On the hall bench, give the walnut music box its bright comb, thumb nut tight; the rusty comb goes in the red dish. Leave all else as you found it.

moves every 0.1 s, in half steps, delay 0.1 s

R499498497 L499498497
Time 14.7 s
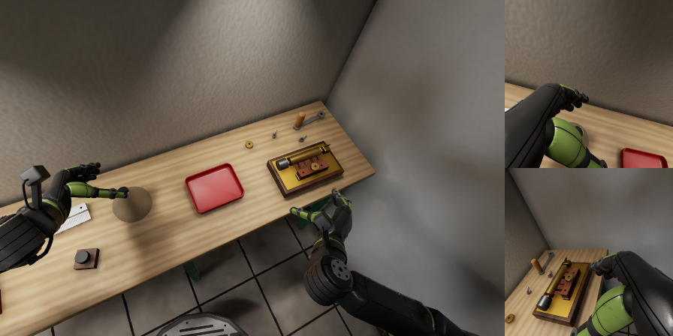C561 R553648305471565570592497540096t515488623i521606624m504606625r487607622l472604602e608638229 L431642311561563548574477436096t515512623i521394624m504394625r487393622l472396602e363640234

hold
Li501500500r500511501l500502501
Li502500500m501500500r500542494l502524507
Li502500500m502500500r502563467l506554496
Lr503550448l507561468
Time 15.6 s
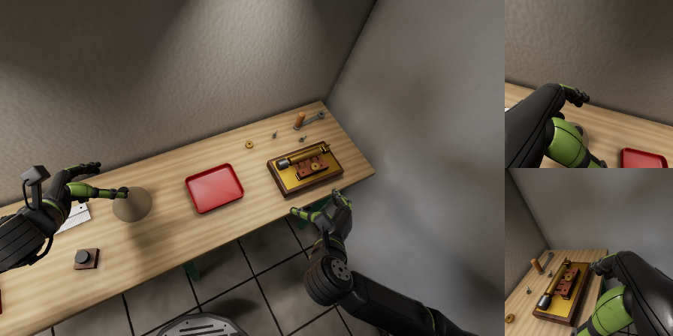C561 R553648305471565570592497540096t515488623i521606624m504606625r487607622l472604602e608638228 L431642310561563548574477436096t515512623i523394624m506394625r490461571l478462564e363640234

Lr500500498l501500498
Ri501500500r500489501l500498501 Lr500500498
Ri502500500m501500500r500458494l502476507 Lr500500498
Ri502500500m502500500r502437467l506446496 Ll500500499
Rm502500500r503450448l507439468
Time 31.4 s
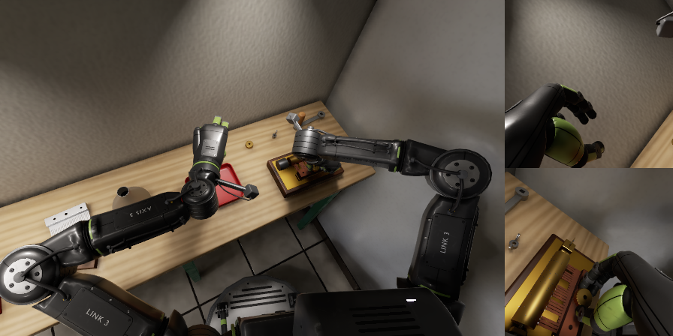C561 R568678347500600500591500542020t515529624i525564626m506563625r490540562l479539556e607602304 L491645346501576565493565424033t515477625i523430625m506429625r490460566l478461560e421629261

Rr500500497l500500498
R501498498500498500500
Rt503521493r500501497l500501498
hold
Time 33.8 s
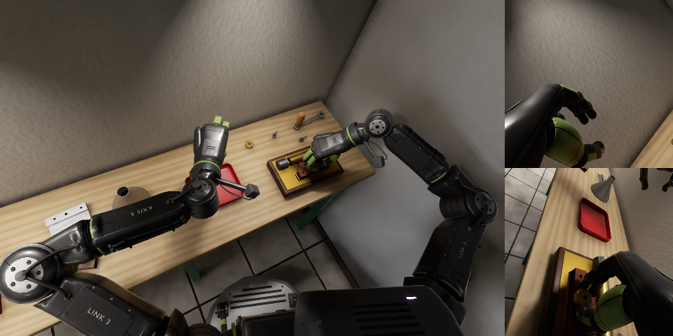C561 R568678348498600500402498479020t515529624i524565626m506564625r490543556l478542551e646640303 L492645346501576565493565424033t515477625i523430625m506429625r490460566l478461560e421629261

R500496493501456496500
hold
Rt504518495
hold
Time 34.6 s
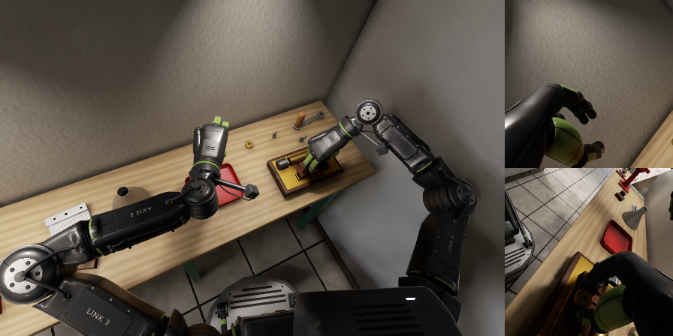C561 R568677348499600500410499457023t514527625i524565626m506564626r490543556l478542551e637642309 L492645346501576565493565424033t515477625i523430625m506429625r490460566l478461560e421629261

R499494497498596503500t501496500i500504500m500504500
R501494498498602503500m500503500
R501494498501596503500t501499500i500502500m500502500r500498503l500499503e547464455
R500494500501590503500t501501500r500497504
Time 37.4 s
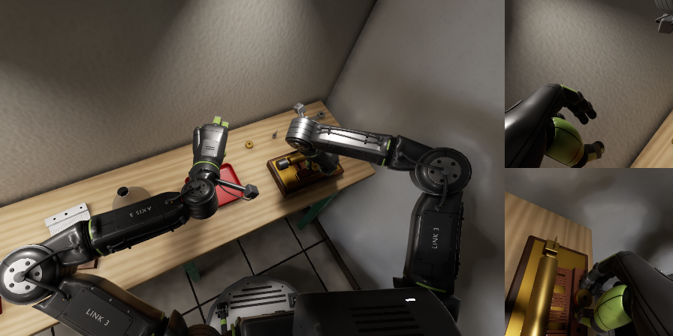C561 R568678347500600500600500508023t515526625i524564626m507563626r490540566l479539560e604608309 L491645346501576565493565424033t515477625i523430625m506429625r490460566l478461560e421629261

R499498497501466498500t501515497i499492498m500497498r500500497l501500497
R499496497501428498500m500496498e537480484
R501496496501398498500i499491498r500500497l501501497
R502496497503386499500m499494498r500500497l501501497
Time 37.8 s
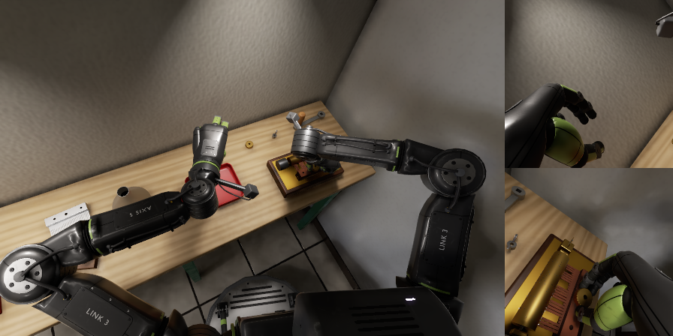C561 R568677347501600500589499546021t515529625i525565626m507564626r490540563l479539557e609606307 L491645346501576565493565424033t515477625i523430625m506429625r490460566l478461560e421629261

R501494498503384499500t501513496i498489497m499494497e600502468
R502494501503384499500t501515496i498488496m500493497r500500497l500500498
R502494501503386499500m500493497r500500497l500500498e608530461
R502492501503392499500l500500498
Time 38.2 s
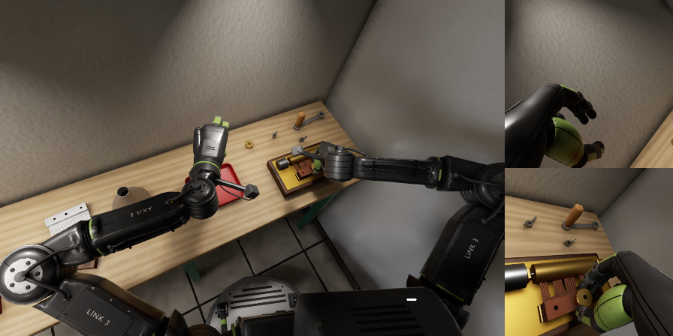C561 R568678348500600501522499597020t515529625i525564626m506563625r490540560l479540554e630607301 L492645346501576565493565424033t515477625i523430625m506429625r490460566l478461560e421629261

R501492503503400499500r500501498l500501498
R499492502503410499500i497489497
R499492502502420501500t502516495m500495498r500501499e544532481
R498492499502424501500
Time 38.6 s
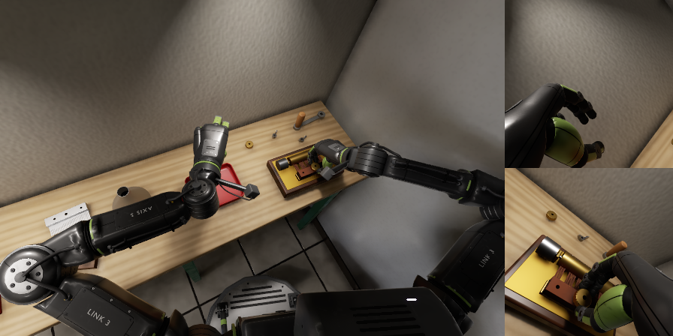C561 R568678348499600502452498588020t515528625i524564626m506562625r490541558l479541552e648616294 L492645346501576565493565424033t515477625i523430625m506429625r490460566l478461560e421629261

R497492498502426501500r499501499l500501499e522546503
R495492497502426501500e513566516
R495492497502424501500e501578527
R496492495502416501500r500502499e483586539
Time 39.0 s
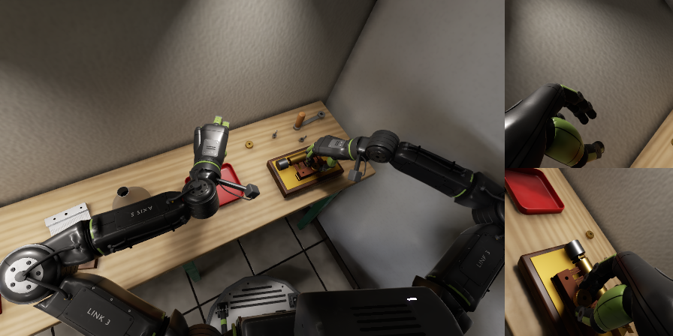C561 R568678348498600501413498549020t515528625i524564626m506562625r490542557l478542551e652627294 L492645346501576565493565424033t515477625i523430625m506429625r490460566l478461560e421629261

R496494495502404501500e465574546
R498496496501396498500
R501498496502388494500
R501498496504410493500
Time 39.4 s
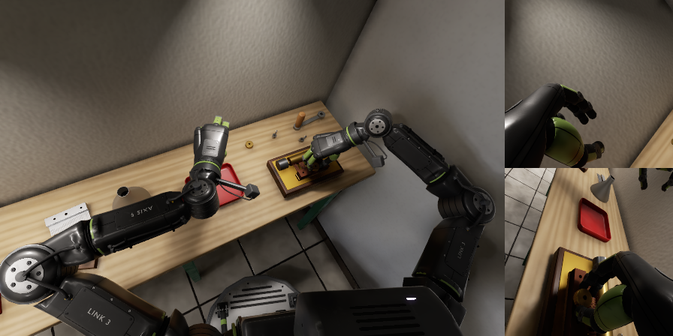C561 R568678348498600499402498479020t515528624i524564626m506562625r490543556l478542551e645641304 L492645346501576565493565424033t515477625i523430625m506429625r490460566l478461560e421629261

R501498496502454497500
Rt502514497m500496499
Rt502513497i499490497m500497499
Rt503515497
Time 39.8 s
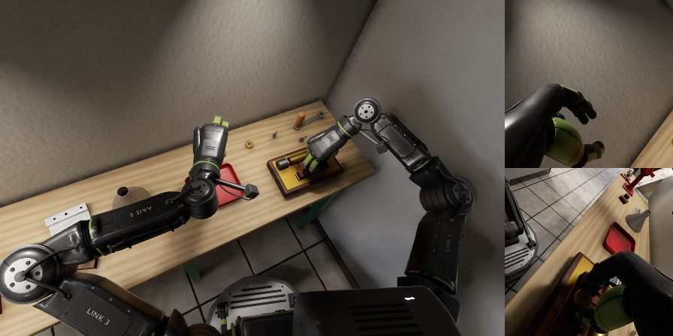C561 R568677348499600500413499450020t514528625i524564626m506562625r490543556l478542551e636642310 L492645346501576565493565424033t515477625i523430625m506429625r490460566l478461560e421629261

R501498498500500500500t503516496m500496498
Ri498490497
hold
hold
R501498498500500500500
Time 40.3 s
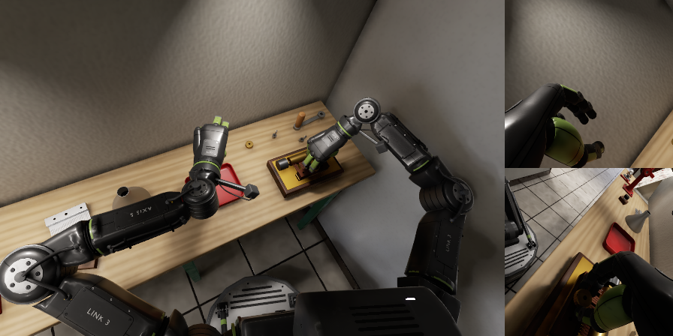C561 R568677348499600500414499450020t514528625i524564626m506562625r490543556l478542551e636642310 L491645346501576565493565424033t515477625i523430625m506429625r490460566l478461560e421629261

hold
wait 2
R502498497500508500500t502511497i499492498m500497499
R502498497501522498500t501503500i500498500m500499500
R502496497500554500500t500499500i500501500m500501500
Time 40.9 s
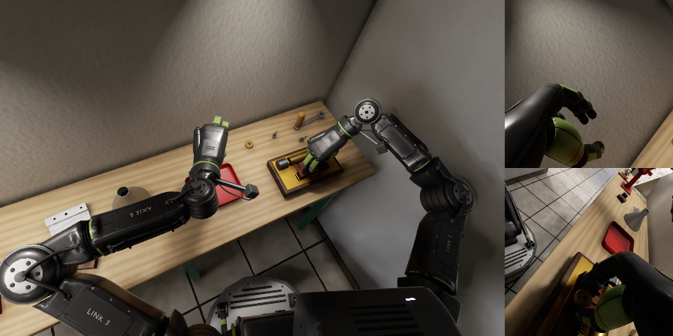C561 R568678348499600500411499454020t514528625i524564626m506563625r490543556l478542551e636643310 L491645346501576565493565424033t515477625i523430625m506429625r490460566l478461560e421629261

R502492497499586504500t501497500i499503500m500503500
R502492497498600506500t501495500i499507500m500505500e572484447
R501492498499600504500t501496500i499507499m500507500r500500503l500499501e558466450
R500494500501596503500t500499499i500503499r500498506l501498505e538464461
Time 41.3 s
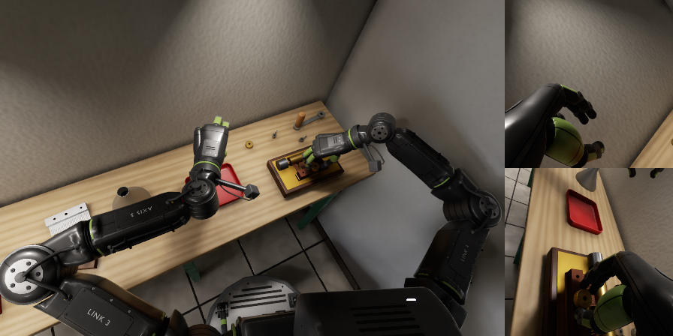C561 R568677348498600500401498515029t514524625i524569627m506567625r490543556l478542551e648641302 L492645346501576565493565424033t515477625i523430625m506429625r490460566l478461560e421629261

R500494500501588503500i500500499m500501500r500496505l500498504
R500496500499584502500r500498505
R500496500499584502500i500499500r500501503l501498503
R501496498499586502500r500501503l501499503e481460507
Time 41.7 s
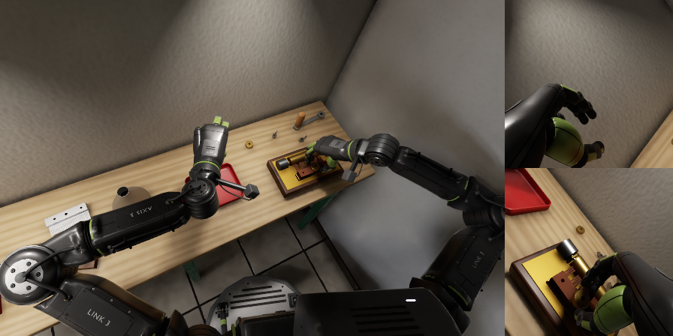C561 R568676348498600502431498572031t515524624i524570625m506570625r490540563l478539555e653634296 L492645346501576565493565424033t515477625i523430625m506429625r490460566l478461560e421630261

R501498496500590500500m501500500r500500502
R501498496500598500500l500500501
R498500496497602501500r500499501l500500501e426460542
R498500496497606501500
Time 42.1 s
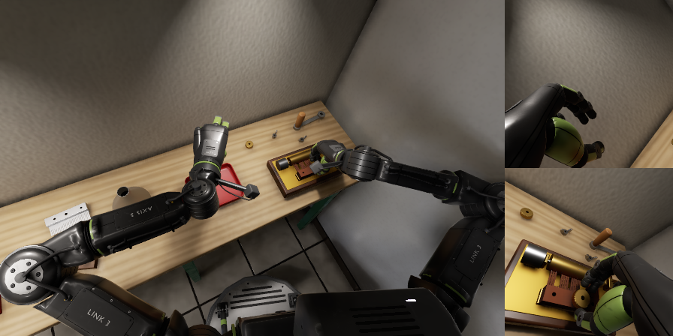C561 R569676348499600503484497599031t515524624i524570626m506569625r490541565l479538558e646626300 L492645346501576565493565424033t515477625i523430625m506429625r490460566l478461560e421629261

R498500496497606501500l500501501
R499502494497606501500e402472536
R501504496497606501500l500501501e397446518
R501502496497606501500e392430500
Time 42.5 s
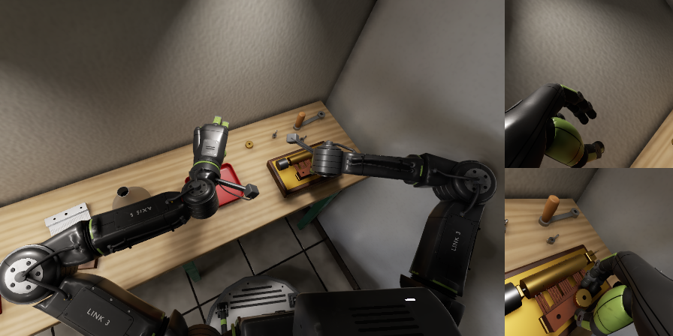C561 R568677347500600501566499575031t515524624i524570626m507569625r490540566l478539559e627619308 L491645346501576565493565424033t515477625i523430625m506429625r490460566l478461560e421629261

R501500498499606502500e400446496
R502500501499604502500e415472498
R502500501499570502500
R503500499499528502500
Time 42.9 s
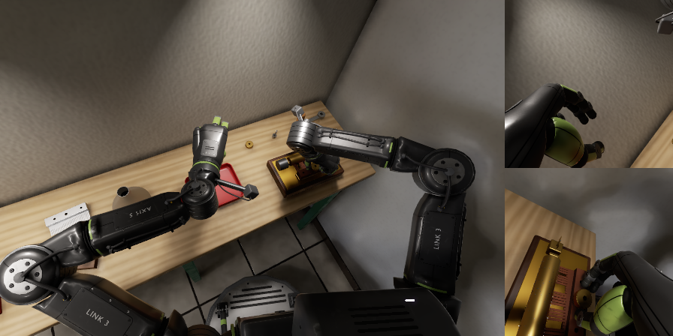C561 R568677348501600500600499508031t515524624i524570626m507569625r490540566l478539560e606608308 L491645346501576565493565424033t515477625i523430625m506429625r490460566l478461560e421629261

hold
hold
R499496497500494500500t500503500i500496500m500497500
R499498497500492500500t500504500i500495500m500495500
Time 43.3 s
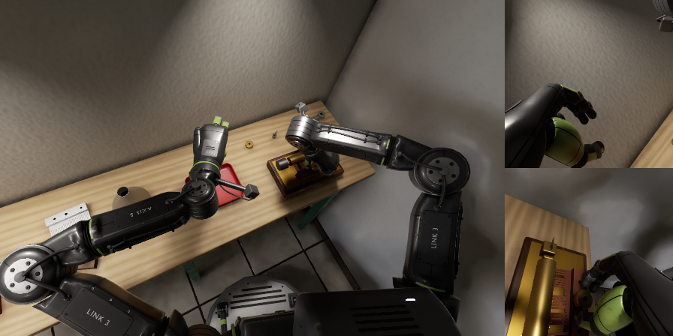C561 R568678347500600500600500503031t515524624i524570626m507569625r490540566l478539560e604609309 L491645346501576565493565424033t515477625i523430625m506429625r490460566l478461560e421629261

R501498498502492501500t500504500i500494500
R501498498502492501500t500504500i500494500m500495500
R501498498500486500500t500499500i500499500m500495500
R501498498500474500500m500495500e507490493
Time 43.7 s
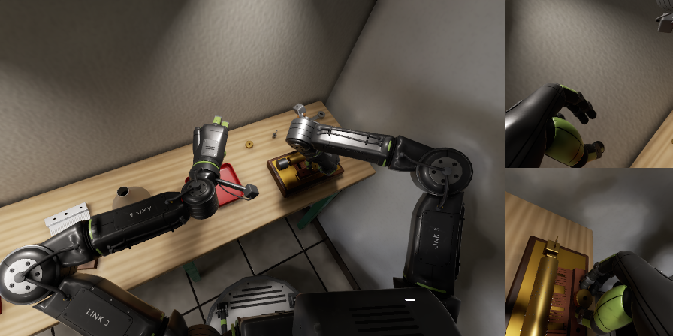C561 R568677347500600500600500510023t515527624i524565626m507564625r490540566l478539560e605608308 L491645346501576565493565424033t515477625i523430625m506429625r490460566l478461560e421629261

R499498497501440498500t501506499i499495499m499499499
R498496496502404497500t501512497i499492498m499498498r500501498l501500498
R499494497501388498500t501516496i499490497m500494497r500500497e580486474
R501494498501384498500t501513497i499489497m500493497r500500497l501500497
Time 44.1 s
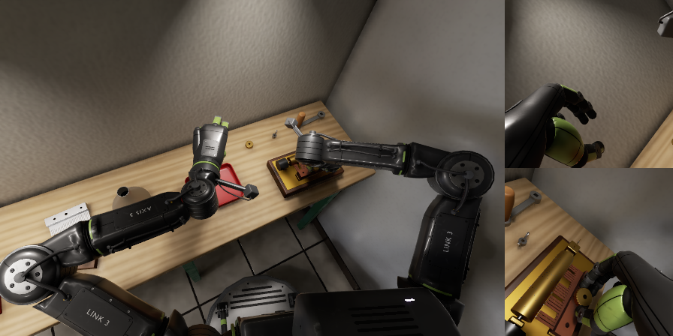C561 R568677347501600501581499559021t515529624i524566626m506563625r490540565l479539559e612606306 L491645346501576565493565424033t515477625i523430625m506429625r490460566l478461560e421629261

R503494499503384499500r500500497e606512467
R502494501503384499500r500500497l501500498
R502492501503390499500r500500497l500500498
R501492503503396499500r500500497l500500498e588544465
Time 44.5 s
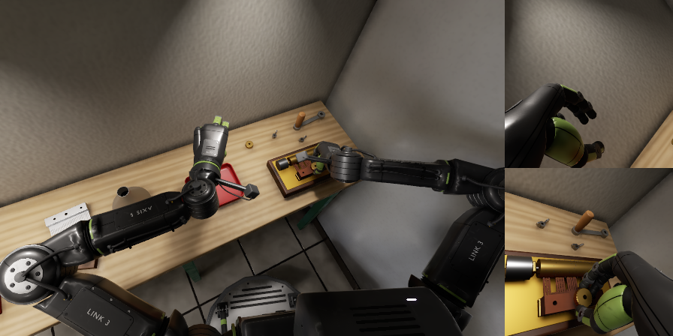C561 R568678348500600501508499600020t515529624i525564626m506562625r490540561l479539556e634608299 L492645346501576565493565424033t515477625i523430625m506429625r490460566l478461560e421629261

R499492502503406499500e566538469
R497492501502418501500t501513496i498490497r500501497l500501498e548536479
R498492499502424501500e534536489
R498492499502424501500e524542499
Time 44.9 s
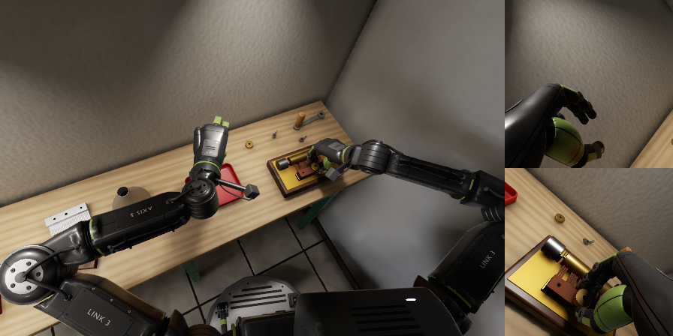C561 R568677348499600501444498583020t515528624i525564626m506562625r490541558l479540553e649617293 L492645346501576565493565424033t515477625i523430625m506429625r490460566l478461560e421630261

R497492498502424501500m500495498r499501499l500501498e518562512
R496492495503426502500e509578523
R496494495502420501500e492584533
R497494493503408499500t501514496r500502499e471576543
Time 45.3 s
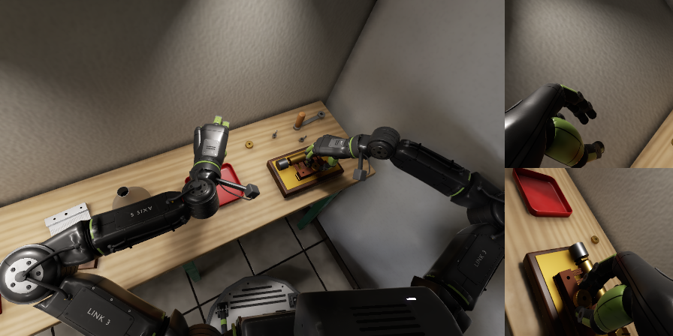C561 R568677348497600501408497540020t515528624i524563626m506562625r490542557l478541551e653630295 L492645346501576565493565424033t515477625i523430625m506429625r490460566l478461560e421629261

R499496494503398499500
R501498496502390494500
R501498496503400492500
R502498497502442497500
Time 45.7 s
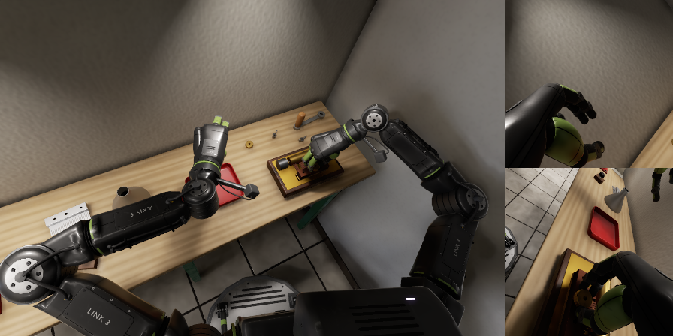C561 R568677348499600500406499465020t514528624i524563626m506562625r490543556l478541551e642641306 L491645346501576565493565424033t515477625i523430625m506429625r490460566l478461560e421629261

R502498497501482498500
hold
R504498498501500498500
Rt504514496m500496498
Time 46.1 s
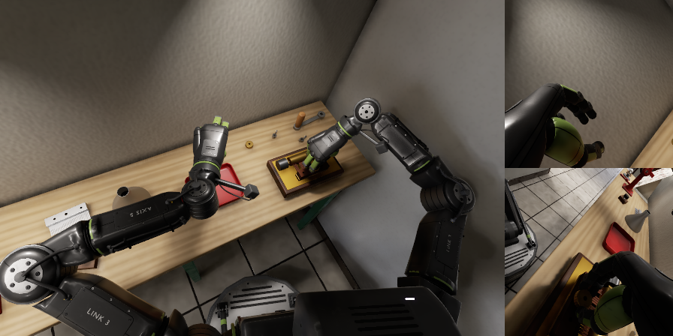C561 R568677348499600500413499450020t513528624i524563626m506562625r490543556l478541551e636642310 L492645346501576565493565424033t515477625i523430625m506429625r490460566l478461560e421629261

R501498498500500500500
hold
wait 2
R501498498500500500500
hold
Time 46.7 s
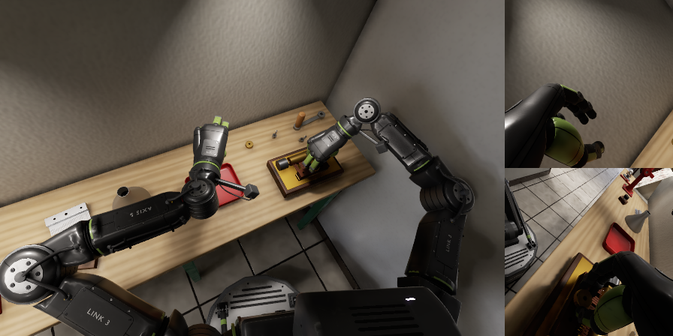C561 R568677348499600500413499450020t514528624i524563626m506562624r490543556l478541551e636642310 L491645346501576565493565424033t515477625i523430625m506429625r490460566l478461560e421629261

hold
hold
R502498497501508498500t503512497i498492497m500497499
R503498495501520498500t501505499i499497499m500499500
R503496495499554502500t500499500i500501500m500501500
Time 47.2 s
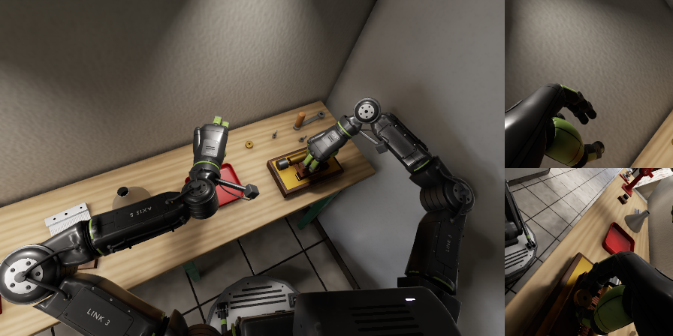C561 R568677348499600500412499452020t514528624i524563626m506562624r490543556l478541551e636642310 L491645346501576565493565424033t515477625i523430625m506429625r490460566l478461560e421629261

R502492497499588504500t501497500i500503500m500502500
R502492497499602504500t501496500i500505500m500504500e572484447
R501492498499600504500e554464452
R500494500501594503500t500499500e538464461
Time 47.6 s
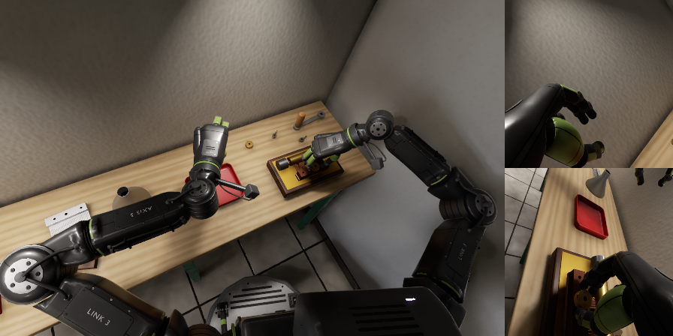C561 R568677347498600500400498505026t514525624i524566626m506566625r490543556l478541551e648641302 L492645346501576565493565424033t515477625i523430625m506429625r490460566l478461560e421629261

R500496500501588503500i500503500m500501500r500499501l500499501
R500494500501586503500t501501500i500502500m500502500r500499502l501498503
R500496500499584502500i500501500r500498506l501498505e495466497
R500496500499586502500r500499504e478456507
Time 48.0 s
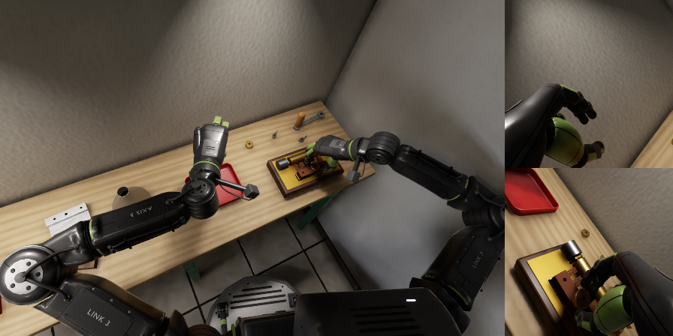C561 R568676348498600502425497567030t514524624i524570626m506568625r490542557l478540552e654634296 L492645346501576565493565424033t515477625i523430625m506429625r490460566l478461560e421629261

R499498497499590502500
R501498496500596500500r500500502l500500502
R501500496497602501500e425460541
R498500496497606501500m500501501r500500502l500500502
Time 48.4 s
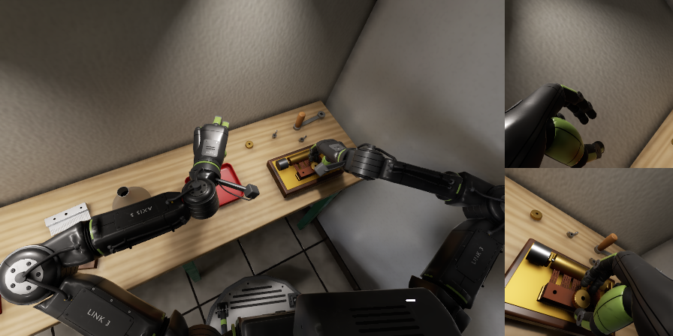C561 R568676348499600503483497599030t515524624i524570626m506569625r490541561l479539556e646626299 L492645346501576565493565424033t515477625i523430625m506429625r490460566l478461560e421630261

R498500496497608501500r500500502
R499502494497606501500r500500502l500500502e401472537
R499504494497606501500r500500502e394446518
R499502497497606501500e392436503
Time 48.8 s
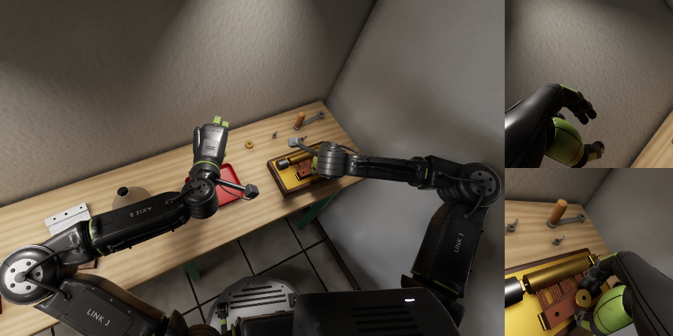C561 R568677348500600502558498581031t515524624i524570626m506570626r490541564l478539558e627619308 L491645346501576565493565424033t515477625i523430625m506429625r490460566l478461560e421629261

R501500498499606502500r500499501e401452497
R503500499498602503500r500499501e416472497
R502500501499570502500
R500498500500528500500e478496500
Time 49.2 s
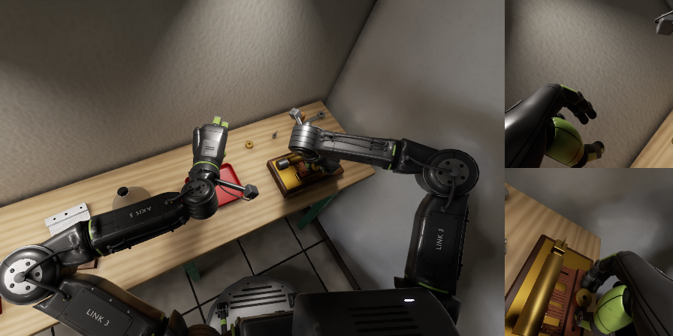C561 R568677347500600500599500515031t515524624i524570626m506570626r490540566l478539559e606608308 L491645346501576565493565424033t515477625i523430625m506429625r490460566l478461560e421630261

R502500497
hold
hold
hold
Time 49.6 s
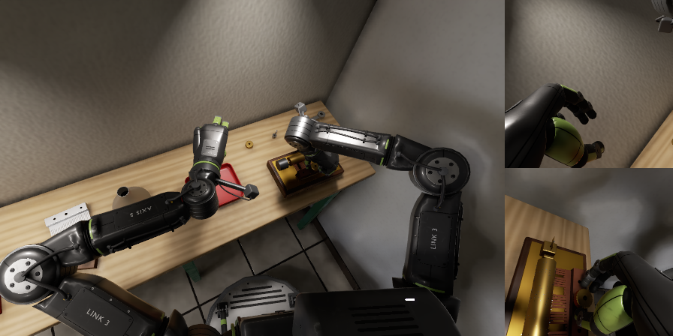C561 R568677347501600500600499503031t515524624i524570626m506570626r490540566l478539559e603608308 L491645346501576565493565424033t515477625i523430625m506429625r490460566l478461560e421629261

R502498501501496503500t500504501i500494500m500494500
R502498501501494503500
R503498499500492500500t500505500i500494500m500494499
R502498497500492500500t500501500i499494500
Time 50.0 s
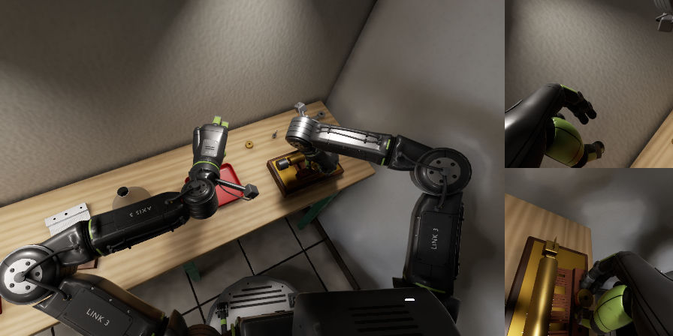C561 R568677348499600500600501505024t515526625i524566626m506566626r490540566l478539559e604608308 L491645346501576565493565424033t515477625i523430625m506429625r490460566l478461560e421629261

R502498497500488500500t500506498i499497499
R501498498500474500500t501511497i499495498m500495498r500500498l501501498
R499498497501440498500t501517495i499493497m500493497r500500497
R499496494502404497500r500500497l501501497e556480477
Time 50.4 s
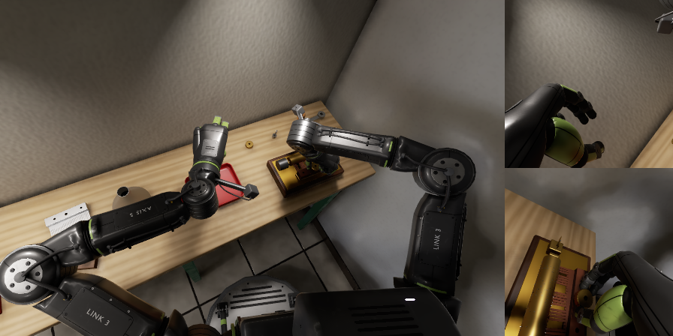C561 R568677348500600500599500517022t515527625i524564626m506564625r490540566l478539559e606607307 L491645346501576565493565424033t515477625i523430625m506429625r490460566l478461560e421629261

R501494496502388497500i499492498r500500497
R501494498503384499500t500513496i498491497r500500497l500500498e597496471
R503494499503384499500i498490497r500500497l500500498
R503492502503384499500e613528464
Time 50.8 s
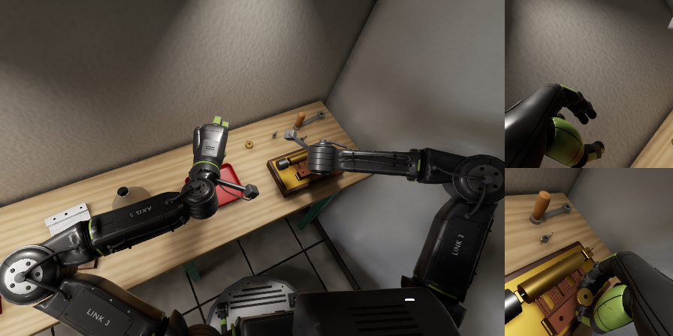C561 R568678347501600501558499582021t516529624i524565626m506564625r490540562l479540556e621605302 L491645346501576565493565424033t515477625i523430625m506429625r490460566l478461560e421629261

R503492502503390499500r500500497l500501498e605540462
R502492501503398499500e587546467
R501492503503408499500e569544472
R501492503502418501500i499491498r500501498l500501498e549538480
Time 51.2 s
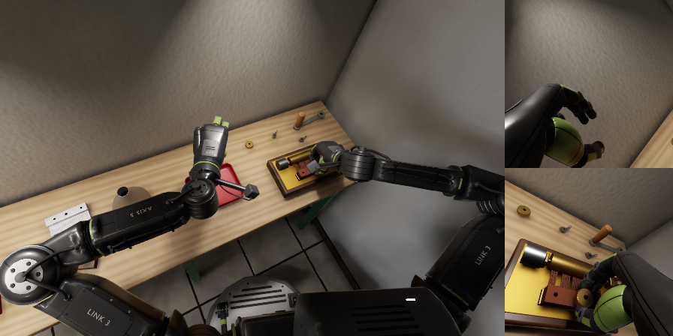C561 R568678348500600502479498598021t515528624i524565625m506564625r490540559l478541553e643612295 L492645346501576565493565424033t515477625i523430625m506429625r490460566l478461560e421630261

R500492500502424501500
R497492501502426501500e528552502
R497492498501424503500t500514496m500494498r499501499e522574514
R498492496501422503500e507584526
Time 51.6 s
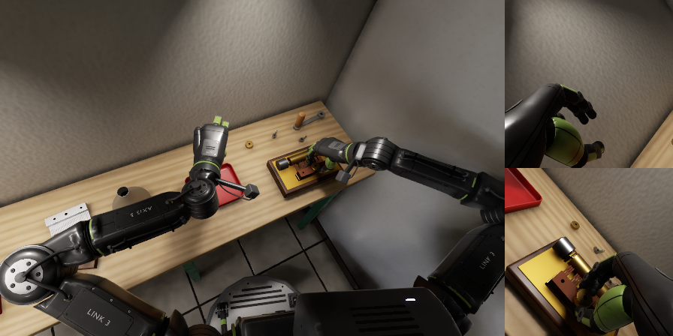C561 R568678348498600502427498569021t515528624i524564626m506563625r490541557l478542551e652622293 L492645346501576565493565424033t515477625i523430625m506429625r490460566l478461560e421630261

R498492496502416501500e487586537
R496492495503408499500i499492497r500502499e466584547
R498494496503398499500
R499496497503390495500
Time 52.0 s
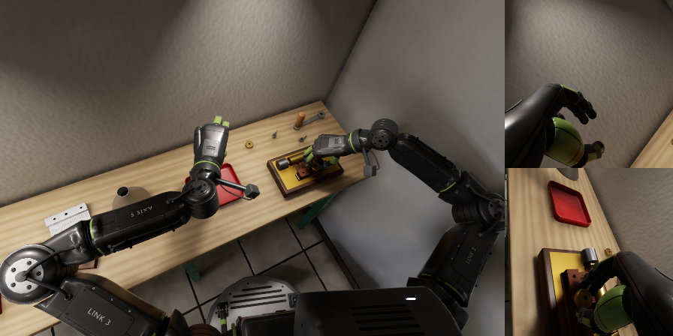C561 R568677348497600500401497513021t514528624i524564626m506563625r490542556l478542551e650640300 L492645346501576565493565424033t515477625i523430625m506429625r490460566l478461560e421629261

R501498498503404492500
R501498498501446496500
R502496497501482498500t501513497i498493498m500495498
Rt501510498i498495499m500497499
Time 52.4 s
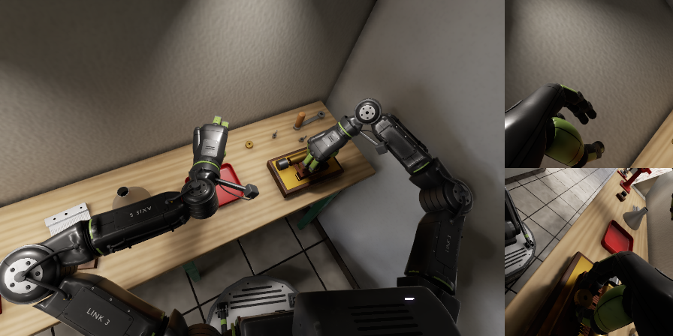C561 R568677348499600500413499451020t514528624i525564625m506563625r490543556l478542551e636644310 L491645346501576565493565424033t515477625i523430625m506429625r490460566l478461560e421629261

Rt501512497i499494498m500496498
R501498498500504500500t501507499i500496499m500497499 L501498498
R501498498500510500500t500501500i500499500m500499500
R502496497500528500500t500498500i500502500m500502500
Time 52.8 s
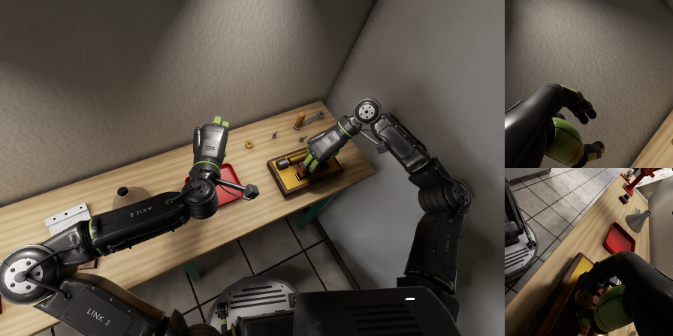C561 R568677348499600500413499451021t514528624i524564625m506564625r490543556l478542551e636644310 L491645346501576565493565424033t515477625i523430625m506429625r490460566l478461560e421629261

R502494497499564502500t500497500i500504500m500504500e553494468
R499492497499592504500t500497500
R499494497499598504500i500503500m500504500r500499501l500500501
R501496498499596504500t501499500r500498504l501498503e552476455
